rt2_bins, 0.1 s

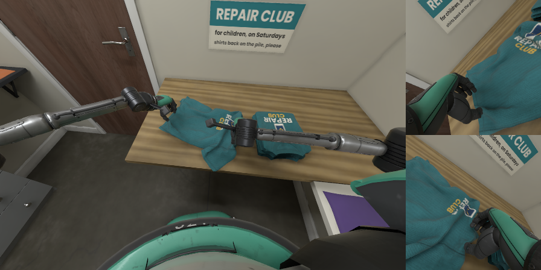R 418 -199 70, 8 -3 -100, 88 -47 9, 38, tips 15 20 124, 21 73 125, 4 73 125, -13 74 122, -28 76 109. L 585 68 69, 11 -7 -99, -82 55 -13, 38, tips 15 -20 125, 21 -73 126, 4 -74 126, -12 -73 122, -28 -76 109. Base. Head -9 49. Camera 110 -12 534, 58 -10 -81, -15 -99 1

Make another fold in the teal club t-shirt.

0 130 127 122 130 131 127 153 128 128 128 128 128 128 128 128 128 128 128 128 128 128 128 129 126 122 131 132 125 152 128 128 128 128 128 128 128 128 128 128 128 128 128 128 128 128 128 128 128 128
